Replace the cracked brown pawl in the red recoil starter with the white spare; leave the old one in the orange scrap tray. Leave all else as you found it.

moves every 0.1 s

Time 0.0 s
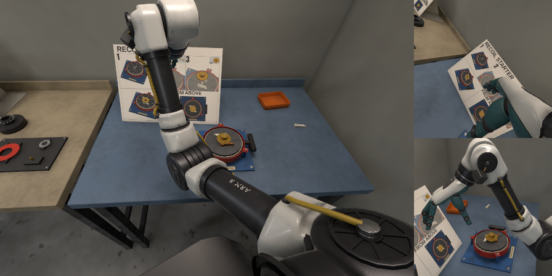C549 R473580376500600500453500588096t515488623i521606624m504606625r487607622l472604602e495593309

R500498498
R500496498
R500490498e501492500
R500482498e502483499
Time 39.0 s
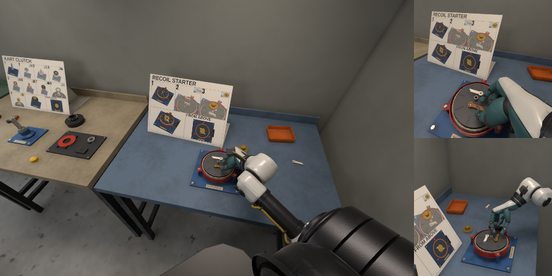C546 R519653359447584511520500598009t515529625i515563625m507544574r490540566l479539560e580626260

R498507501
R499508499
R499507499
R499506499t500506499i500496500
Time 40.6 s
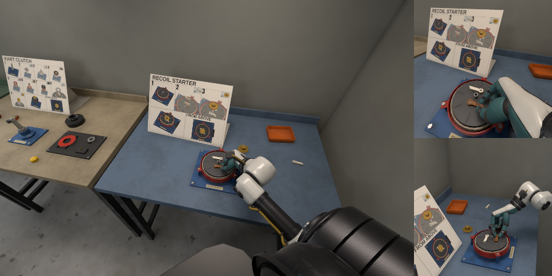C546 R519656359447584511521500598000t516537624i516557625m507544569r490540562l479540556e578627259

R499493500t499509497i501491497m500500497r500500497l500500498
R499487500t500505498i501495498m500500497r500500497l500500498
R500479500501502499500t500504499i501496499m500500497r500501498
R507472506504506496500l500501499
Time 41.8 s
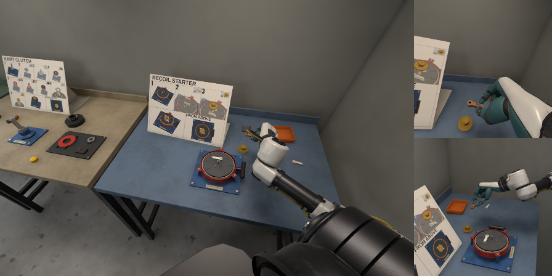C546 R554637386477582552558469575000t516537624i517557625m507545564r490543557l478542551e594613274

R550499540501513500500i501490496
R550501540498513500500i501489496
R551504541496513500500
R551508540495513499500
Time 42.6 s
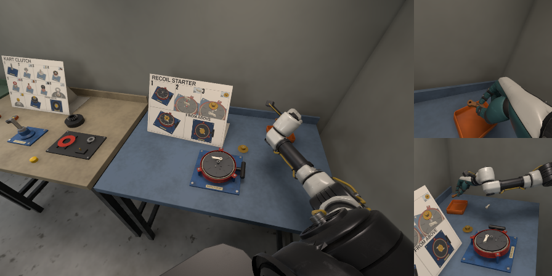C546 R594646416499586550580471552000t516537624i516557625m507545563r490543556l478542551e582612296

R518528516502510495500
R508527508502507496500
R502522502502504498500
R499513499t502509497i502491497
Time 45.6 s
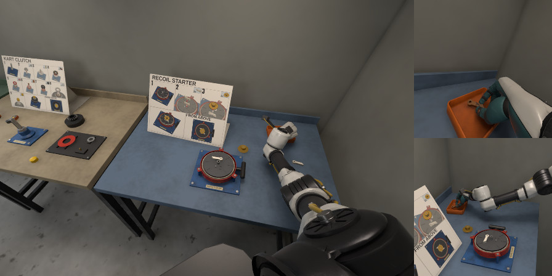C546 R599666419507585552583466544000t516536625i516557625m507544566r490541559l479541553e566615305

R500500498t501504499i500497499m500500501
Rt500501500i500499500m500500501
Rt500499500i500501500m500500499
R499497499t500497500i500503500m500500499
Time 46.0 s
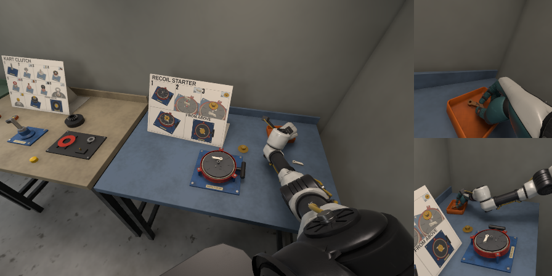C546 R599667418507585552583466544001t516535625i516558625m507544566r490541559l479541553e566615305

Rt500495500i500505500
Rt499494500i499506500m500500502r500500502l500499502
Ri499504500l501498503
Rl501498503
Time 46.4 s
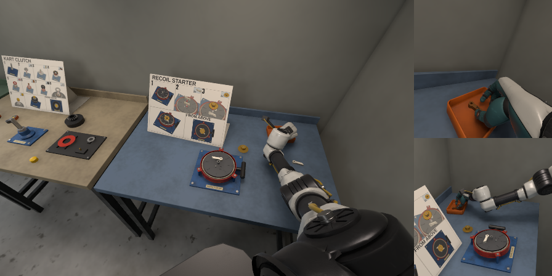C546 R599667419507585552583466544010t515529625i515564625m507544568r490541561l479539556e566615305

Rm499500502r500500502l501499503
R499494498r500500502l500500502
R499489498m500500502r500500502
R500483499m500500502r500500502l500500501
R500478499m500500502r500500502l500500501
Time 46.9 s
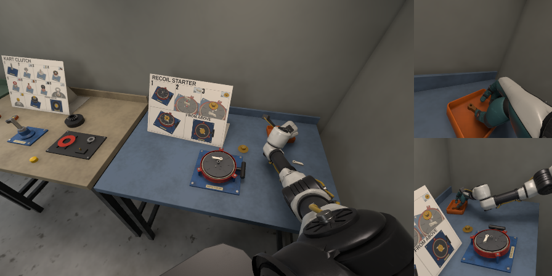C546 R599664418507585552583466544010t515529625i515565625m507544570r490541564l479539558e567615304

R499475499m500500502l500500501
R499476498m500500502r500499501
R499480498m500500502r500499501
R499486499m500500502l500500501
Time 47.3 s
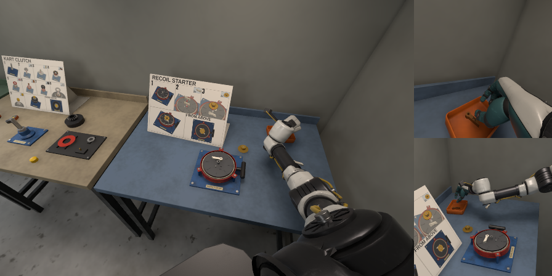C546 R599655418507585552583466544010t515529625i515565625m506544572r490541565l479539559e571614302

Rm500500502
hold
hold
B499501500
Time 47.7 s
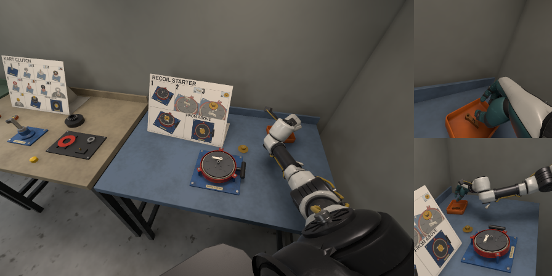C546 R599654418507585552583466544010t515529625i515565625m507544574r490540566l478539560e572614302

B492505500
B480514500
B469522500
B462527499
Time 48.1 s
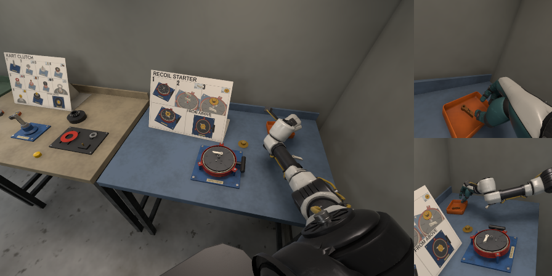C547 R598655416507585552583466544010t515529625i515565625m507544574r490540566l478539560e572614301

B462526499
B469521499
B483512500
hold
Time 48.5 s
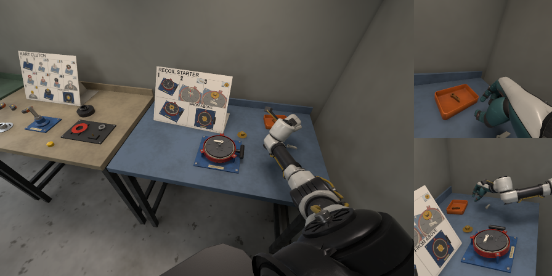C545 R599653421507585553583465544010t515529625i515565625m507544574r490540566l478539560e572614307

hold
hold
hold
hold
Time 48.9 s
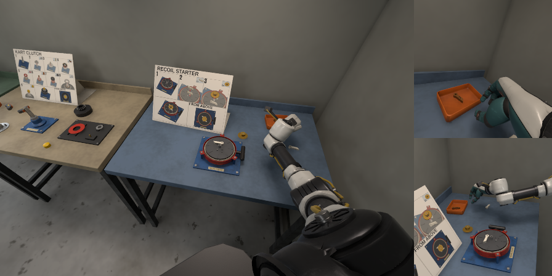C546 R599655418507585552583466544010t515529625i515565625m507544574r490540566l478539560e572614300

hold
hold
hold
hold
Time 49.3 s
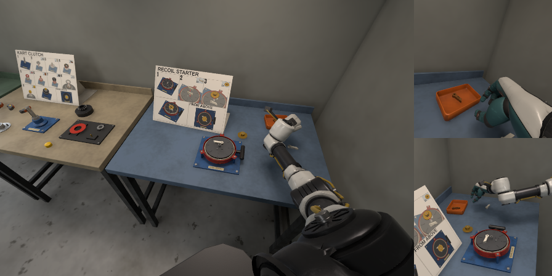C546 R599654419507585552583466544010t515529625i515565625m507544574r490540566l478539560e572614302

hold
R500497498499499500500t500501500i500499500
R502494493496496498500
R506490487491492496500
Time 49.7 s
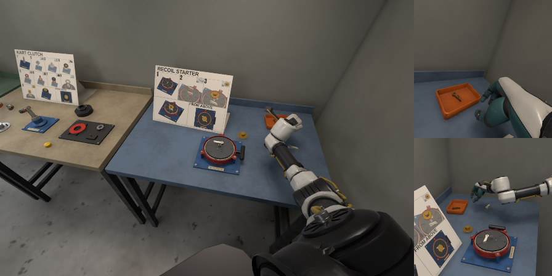C546 R599654417507587549581466548009t515530625i515564625m507544574r490540566l478539560e573614301

R511487482485485495500
R514487477480480494500
R516488473477476495500
R516492470476474496500
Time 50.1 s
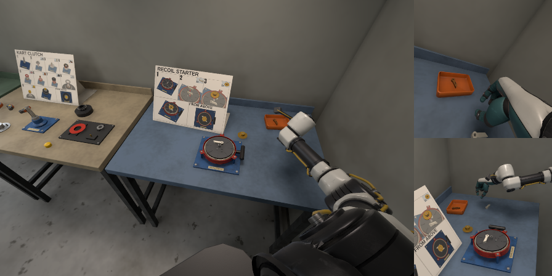C546 R605650407503597525562478576009t515530625i515564625m507544574r490540566l478539560e589606295

R518499467478475498500
R518508465480477500500
R514518471485484501500
R509525480491490501500
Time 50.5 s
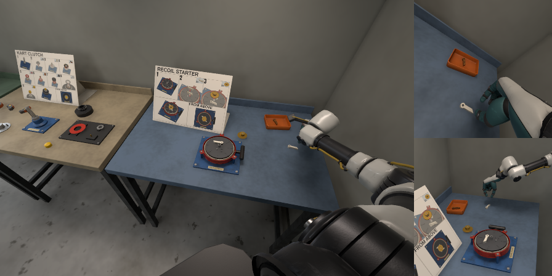C546 R611655395500600502538498592009t515530625i515564625m507544574r490540566l478539560e604588292

R503526489496496501500
R501519496
R499510499
R499503499
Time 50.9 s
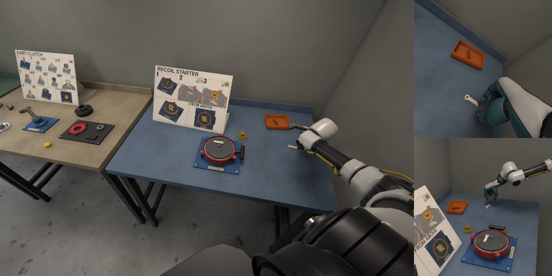C546 R612663393500600500536500593009t515530625i515564625m507544574r490540566l478539560e602594290

hold
hold
hold
R499502502
R499506505
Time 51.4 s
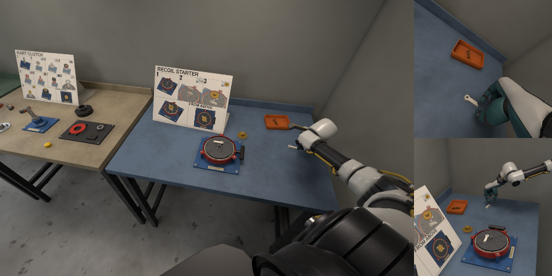C546 R612664394500600500536500593009t515530625i515564625m507544574r490540566l478539560e601595291

R499508507
R498507507
R498505505500500499500
R498504501
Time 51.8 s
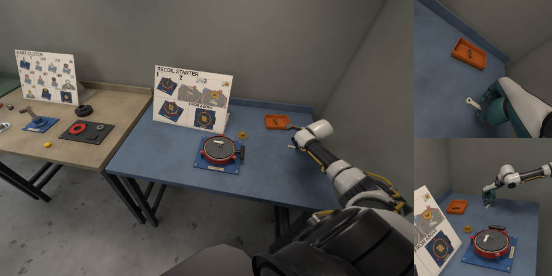C546 R612667396500600500536500593009t515530625i515564625m507544574r490540566l478539560e595601294

R499505499
R499507498
R499506499
R499504499t500506500i501495500
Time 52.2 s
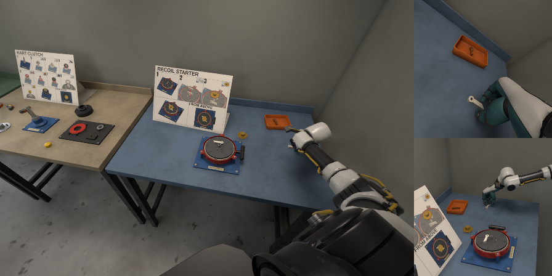C546 R612670396500600500536500593009t515530625i515564625m507544574r490540566l478539560e592603295

R499501499
R500501499t500506500i501495500
Rt500507499i500495500
Rt500507499i500495500
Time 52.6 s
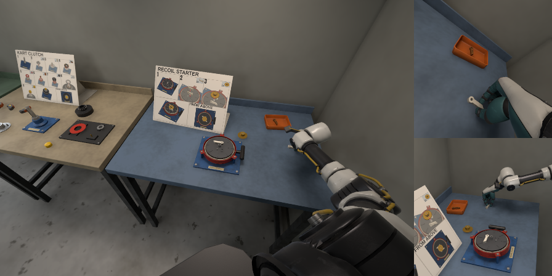C546 R612670397500600500536500593001t516535625i516558626m507544574r490540566l478539560e592604296

Rt499507499i500495500
Rt500505498i501496498
Rt500510497i501493497m500500498r500500498l501501498
Rt501514495i502489495m500500497r500500497
